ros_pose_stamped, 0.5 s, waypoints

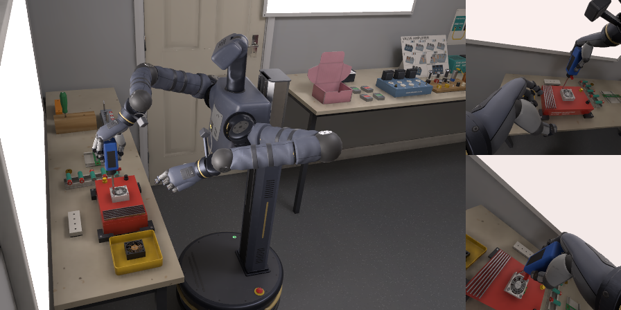R 542 186 259, 6 -1 -100, 99 13 6, 35, tips 20 17 124, 20 67 126, 4 67 126, -12 54 120, -28 60 109. L 360 318 237, 18 -69 -70, -97 -26 0, 50, tips 15 -2 124, 15 -91 125, 6 -43 74, -10 -40 66, -21 -39 60. Camera 574 1500 1041, -29 -81 -51, -95 30 7
right_pose: {position: {x: 0.5420, y: 0.1863, z: 0.2589}, orientation: {x: 0.661, y: 0.750, z: 0.016, w: 0.027}}
right_gripper: {position: 0.0352}
right_thumb: {thumb_x: 0.0198, thumb_y: 0.0168, thumb_z: 0.1242}
right_index: {index_x: 0.0204, index_y: 0.0672, index_z: 0.1262}
right_middle: {middle_x: 0.0035, middle_y: 0.0666, middle_z: 0.1264}
right_ring: {ring_x: -0.0118, ring_y: 0.0541, ring_z: 0.1198}
right_little: {little_x: -0.0276, little_y: 0.0603, little_z: 0.1091}
left_pose: {position: {x: 0.3605, y: 0.3183, z: 0.2368}, orientation: {x: 0.730, y: -0.560, z: 0.309, w: 0.238}}
left_gripper: {position: 0.0503}
left_thumb: {thumb_x: 0.0151, thumb_y: -0.0022, thumb_z: 0.1242}
left_index: {index_x: 0.0147, index_y: -0.0915, index_z: 0.1250}
left_middle: {middle_x: 0.0060, middle_y: -0.0435, middle_z: 0.0740}
left_ring: {ring_x: -0.0096, ring_y: -0.0402, ring_z: 0.0659}
left_little: {little_x: -0.0214, little_y: -0.0391, little_z: 0.0597}

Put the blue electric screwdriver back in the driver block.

right_pose: {position: {x: 0.5417, y: 0.1840, z: 0.2590}, orientation: {x: 0.652, y: 0.758, z: 0.015, w: 0.036}}
right_gripper: {position: 0.0201}
right_thumb: {thumb_x: 0.0217, thumb_y: 0.0578, thumb_z: 0.1102}
right_index: {index_x: 0.0199, index_y: 0.0412, index_z: 0.1169}
right_middle: {middle_x: 0.0043, middle_y: 0.0524, middle_z: 0.1206}
right_ring: {ring_x: -0.0116, ring_y: 0.0546, ring_z: 0.1200}
left_pose: {position: {x: 0.3602, y: 0.3183, z: 0.2367}, orientation: {x: 0.730, y: -0.560, z: 0.309, w: 0.239}}
left_gripper: {position: 0.0499}
left_thumb: {thumb_x: 0.0150, thumb_y: -0.0021, thumb_z: 0.1242}
left_index: {index_x: 0.0148, index_y: -0.0909, index_z: 0.1252}
left_middle: {middle_x: 0.0061, middle_y: -0.0431, middle_z: 0.0742}
left_little: {little_x: -0.0212, little_y: -0.0391, little_z: 0.0598}
